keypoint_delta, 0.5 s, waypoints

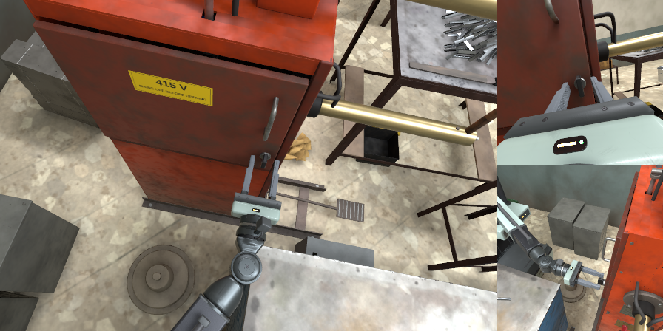R 117 720 313, 18 -1 98, 98 -3 -18, 50. Camera 1521, 10 92 39, 99 -11 0

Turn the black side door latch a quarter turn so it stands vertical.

R492501457500499500500499500
